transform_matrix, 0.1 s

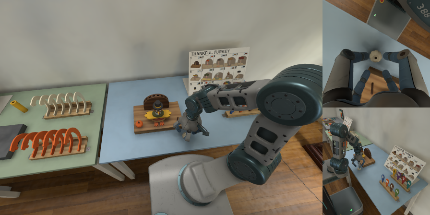R 314 -29 71, -1 0 -100, 29 96 0, 58, tips 0 -39 157, 38 0 158, 0 38 157, -38 0 158. Base. Head -7 54. Camera 12 153 742, 58 -8 -81, -13 -99 0
matrix: -0.956 0.294 -0.005 0.314 0.294 0.956 0.002 -0.029 0.006 0.000 -1.000 0.071; gripper: 0.058; thumb: 0.000 -0.039 0.157; index: 0.038 0.000 0.158; middle: 0.000 0.038 0.157; ring: -0.038 0.000 0.158
base: 0.000 0.000 0.000
head: -0.130 0.945

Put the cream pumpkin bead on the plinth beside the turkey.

matrix: -0.956 0.292 -0.001 0.313 0.292 0.956 -0.006 -0.038 -0.001 -0.006 -1.000 0.066; thumb: 0.000 -0.038 0.158; ring: -0.039 0.000 0.158
